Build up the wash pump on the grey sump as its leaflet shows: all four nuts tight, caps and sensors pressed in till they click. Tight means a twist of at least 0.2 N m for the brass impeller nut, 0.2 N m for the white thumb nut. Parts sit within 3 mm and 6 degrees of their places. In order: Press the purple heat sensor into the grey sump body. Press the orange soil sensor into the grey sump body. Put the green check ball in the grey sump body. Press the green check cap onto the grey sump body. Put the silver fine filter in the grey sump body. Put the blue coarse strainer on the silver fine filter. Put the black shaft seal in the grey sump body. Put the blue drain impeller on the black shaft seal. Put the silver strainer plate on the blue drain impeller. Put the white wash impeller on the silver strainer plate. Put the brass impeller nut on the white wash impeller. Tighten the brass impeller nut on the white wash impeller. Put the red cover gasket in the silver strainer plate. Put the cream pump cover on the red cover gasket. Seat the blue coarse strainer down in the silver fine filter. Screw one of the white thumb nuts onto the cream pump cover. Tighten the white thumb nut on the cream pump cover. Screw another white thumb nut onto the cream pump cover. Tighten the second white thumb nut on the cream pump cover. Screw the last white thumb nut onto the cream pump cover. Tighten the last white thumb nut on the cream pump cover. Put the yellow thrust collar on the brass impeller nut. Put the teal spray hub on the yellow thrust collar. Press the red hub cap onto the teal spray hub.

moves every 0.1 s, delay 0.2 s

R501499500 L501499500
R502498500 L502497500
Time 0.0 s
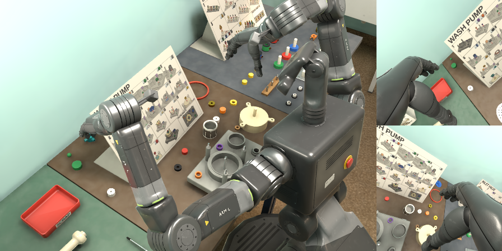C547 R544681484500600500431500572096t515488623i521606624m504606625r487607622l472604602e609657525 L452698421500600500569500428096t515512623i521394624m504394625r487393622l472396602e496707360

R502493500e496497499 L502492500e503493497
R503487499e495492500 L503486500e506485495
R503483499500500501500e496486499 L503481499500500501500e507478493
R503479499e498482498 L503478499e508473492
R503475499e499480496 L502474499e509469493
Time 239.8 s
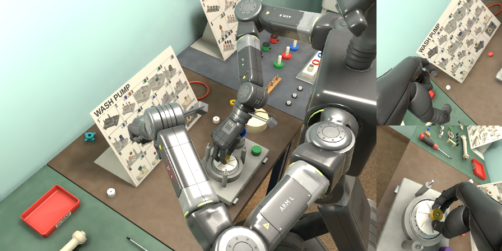C547 R535752454500600500421500439016t510531624i525562626m506563625r490541557l479541552e557680545 L482697417500600500549500413041t515492617i515415618m506457574r490460566l479461559e525667328

hold
R500499501500501500500
R500499501500506500500t513528489r500502499e497501496
R500498501500512500500
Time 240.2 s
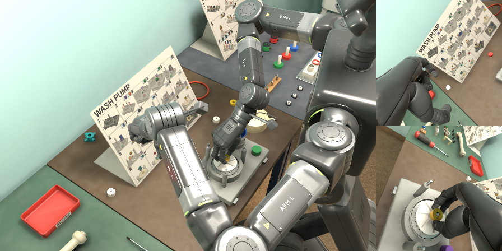C547 R535752454500600500420500440016t510531624i526562625m506562625r490542556l478542551e557680545 L482697417500600500549500413041t515492617i515415618m506457574r490460566l479461559e524667328

R501499501500515500500
R501499501500514500500t514529488i495484493
R501499501500510500500
Rt515529488i495482493m500491496
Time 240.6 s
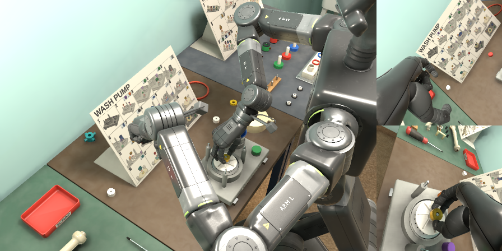C547 R534752454500600500412499453015t510532624i526562625m506561625r490543556l478542551e556684543 L482697417500600500549500413041t515492617i515415618m506457574r490460566l479461559e524667328

hold
hold
R502498499501506500500
R502498499500512500500t516529487
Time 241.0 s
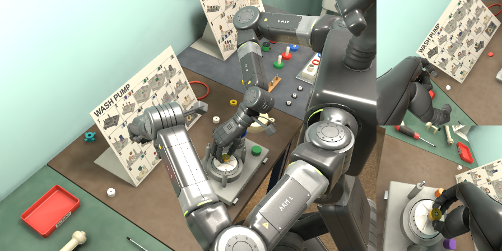C547 R534752454500600500409500459015t511532624i524563625m506560624r490543556l478542551e556685542 L481697418500600500549500413041t515492617i515415618m506457574r490460566l479461559e524667328

R503499498500515500500
R504499497499513500500i497480492m499496498
R503498496500509500500
R503498496t516528488m500497499e496501494
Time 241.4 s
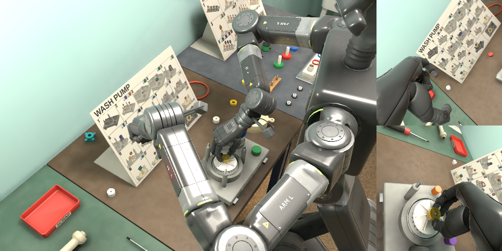C547 R534752455499600501404500473013t512532623i524564626m506556623r490543556l478542551e555689539 L481697418500600500549500413041t515492617i515415618m506457574r490460566l479461559e525667328

Re497499497
Rt517528488i495479492m500498500
hold
R503498496499505500500
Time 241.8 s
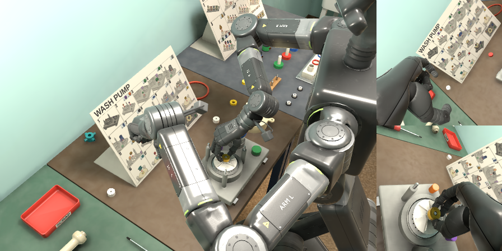C547 R534752455499600501402500479012t512533623i525564626m506556623r490543556l478542551e555690538 L481697418500600500549500413041t515492617i515415618m506457574r490460566l479461559e525667328

R503498495499511500500
R503498495499514500500m500501500e494509485
R502498494499514500500t516526488i499480492m500496496e494509485
R502498494499509500500
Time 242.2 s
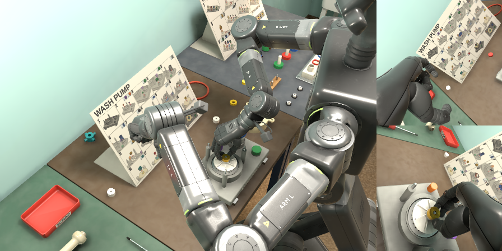C547 R534752456499600501401499489010t512534623i521564626m505554623r490543556l478542551e554693536 L482697418500600500549500413041t515492617i515415618m506457574r490460566l479461559e525667328

hold
Rm500499501
hold
Rt512519493i499485495m500500501
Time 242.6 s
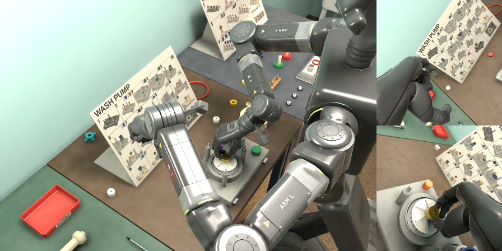C547 R534752456499600501400499500007t513535623i521563625m505550620r490543556l478542551e554694534 L482697418500600500549500413041t515492617i515415618m506457574r490460566l479461559e525667328

R501498494t504506499i500495499m500500499
R501498496t500499500i500501500
R502498495t501499500i500501500m500502499
R502499493500496499500t502499500i500502500m500503500
R502499494500477499500t503499500i500502500m500503500
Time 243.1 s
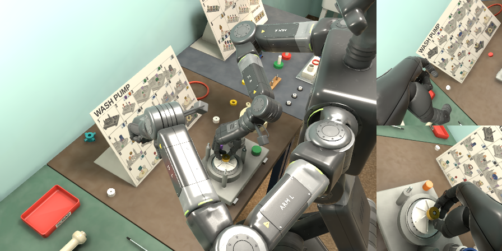C547 R534752455499600501400499500011t510533623i521566626m505551619r490543556l478542551e554694534 L482697417500600500549500413041t515492617i515415618m506457574r490460566l479461559e525667328

R501499495499455500500t503495500i500505500m500509502r500499501l500499501e507465530
R502498495499442500500t504490500i501509499m501519505r500499502e508451533
R503498495499439499500t503489500i502506499m502523506r500498506l500498505e502442520
R503498497500443499500t502494501i502501500m502520505r500499504l500499504e494438505
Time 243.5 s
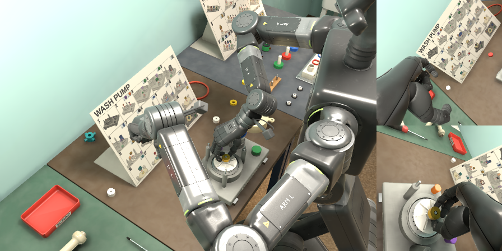C547 R534752455500600501413500451024t513527623i522571626m505561621r490542557l478541552e555682543 L482697418500600500549500413041t515492617i515415618m506457574r490460566l479461559e525667328

R501499500499447500500t500499501m501507502r500499506l501498504e483426481
R500498502499462500500m500498500r500499505l501499503e483439473
R499497503499482500500t500502500m499497500l501500504
R500499502499495500500t500506500i500494500m499495500
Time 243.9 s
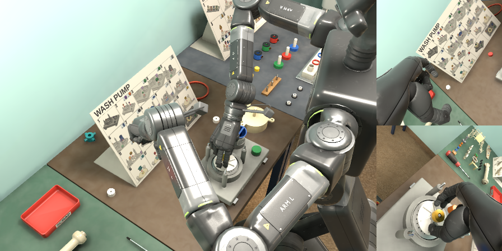C547 R535752453500600501466501406038t515521624i524572626m507576625r490541564l479539557e551657538 L481697417500600500549500413041t515492617i515415618m506457574r490460566l479461559e525667328

R502499502t500505500m500495500r500500501
Rt500504500i500494500m500495500
Rt500504500i500494500m500495500
Rt500504500i500494500m500495500
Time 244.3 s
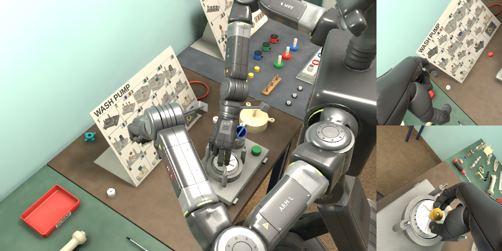C547 R535752454500600500470500405027t515527624i524567626m506570625r490540566l479539560e550655537 L482697418500600500549500413041t515492617i515415618m506457574r490460566l479461559e524667328

Rt500504500i500499500m500495500
Rt500499500i500500499m500495500
Rm500495500
Rt500508498i499493498m500497498
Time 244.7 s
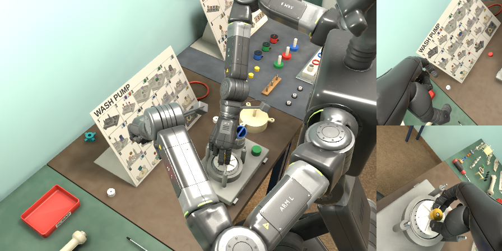C547 R535752454500600500470500405022t515528625i524565626m506565626r490540566l479539560e550655537 L481697417500600500549500413041t515492617i515415618m506457574r490460566l479461559e524667328

Rt502519494i498488497m500492496r500500497l500500497
Rt503527490i498484495m499488494
R501499501t503529489i497483495m499486494r500500497l501500497
Rr500500497l501501498
R501499501500503500500i497483494l501501498
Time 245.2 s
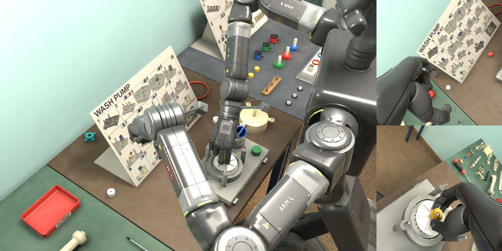C547 R535752454500600500470500405018t515531624i524563625m506563625r490540563l479539557e550655537 L481697417500600500549500413041t515492617i515415618m506457574r490460566l479461559e524667328

R501499501500509500500r500500497l500500498
R501499501500514500500r500500497l500500498
R501499501500515500500
R501499501500511500500r500501497l500501498
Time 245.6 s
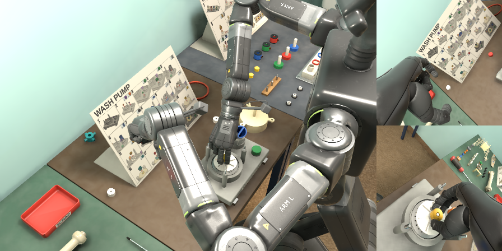C547 R535752454500600500460500408017t513531624i525562626m506563625r491540560l479540554e553661542 L481697417500600500549500413041t515492617i515415618m506457574r490460566l479461559e524667328

Rt507528488l500501498
R500499501
Rr499501499l500501499
R500499501500501501500
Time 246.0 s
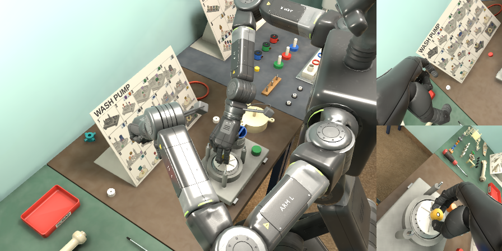C547 R535752454500600500451500413017t512531624i525562625m506563625r491541557l479541552e554667544 L482697417500600500549500413041t515492617i515415618m506457574r490460566l479461559e524667328

R500499501500504501500t509528489r499501499
R500499502500510500500
R500499502500514500500
R500499502500515500500
R499499502500512501500
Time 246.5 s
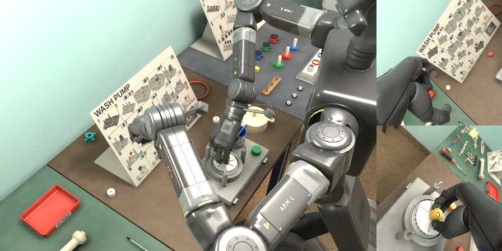C547 R535752454500600500444500417016t512531624i525562625m506563625r490542556l478542551e556672546 L482697417500600500549500413041t515492617i515415618m506457574r490460566l479461559e525667328

Rt511528489i496484494r500501500
hold
hold
R498499502501507500500
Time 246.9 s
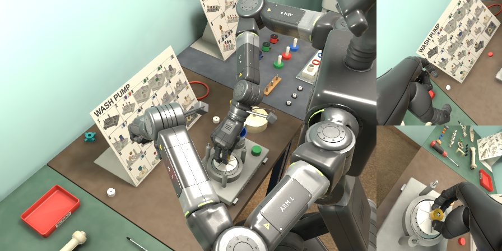C547 R535752454500600500434499425016t512531624i526561625m506564625r490542556l478542551e557676547 L482697417500600500549500413041t515492617i515415618m506457574r490460566l479461559e524667328

R498499503501513500500t511528488
R498499503500516500500
R498499503500515500500
R498499503500510501500t512528489i495484494
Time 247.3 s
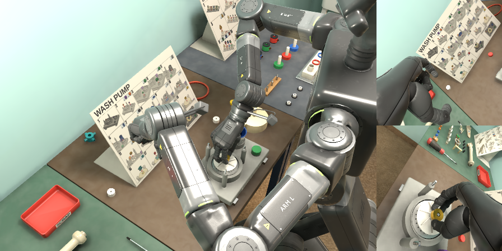C547 R535752453500600500427500432016t513531624i526560625m506564625r490543556l478542551e558680546 L482697417500600500549500413041t515492617i515415618m506457574r490460566l479461559e524667328

hold
Ri495482493m500487495
hold
Rt509522492i496486494m500491496
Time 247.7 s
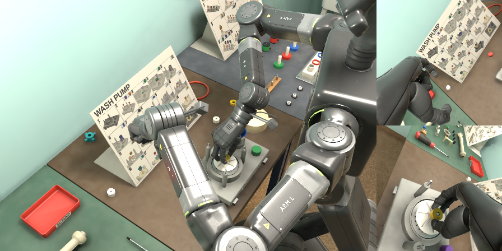C547 R535752454499600500420499440017t514531624i526562626m506563625r490543556l478542551e558683546 L482697417500600500549500413041t515492617i515415618m506457574r490460566l479461559e524667328

Rt503508498i498495499m499497499
Rt500499500i500501500m499500500
Rt500499500i500501500m500501500
Rt500499500i500501500m500502500
Rt500498500i499502500m500503500
Rt500495500i499506500m500506500r500499501l500499501
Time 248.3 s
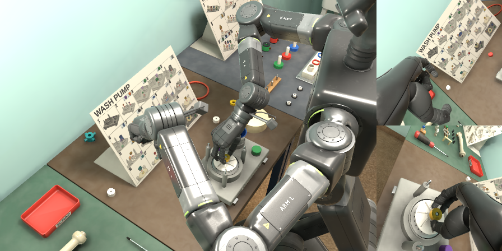C547 R534752454499600500420499440021t514529624i527565626m506564625r490543556l478542551e558683546 L482697417500600500549500413041t515492617i515415618m506457574r490460566l479461559e524667328

Rt501493500i498509499m500507500r500498504l500500503
Rt501495500i498506499m500504500r500499503l500498505
Ri499502499r500499507l500499503
R501498501t501500500i499499500l501498504
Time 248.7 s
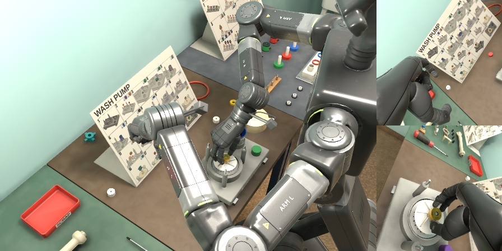C547 R534752454499600500420499440033t514523624i525572626m506571625r490541559l478541553e558683546 L482697417500600500549500413041t515492617i515415618m506457574r490460566l479461559e524667328

R501493501
R501486501r500500502l501499503
R502475500r500500502
R502468504500501500500r500500501e498474504
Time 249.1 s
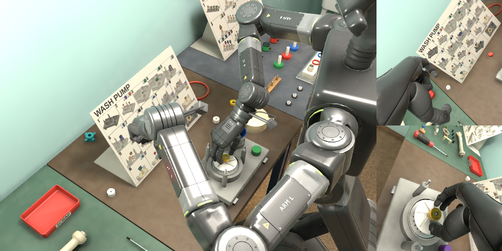C547 R534750454499600500420499440034t515522624i524572625m506571625r490540565l479539558e558681546 L482697417500600500549500413041t515492617i515415618m506457574r490460566l479461559e525667328

R501468519500506500500
R500475534501511500500
R500485528500509500500
R501494513500504500500
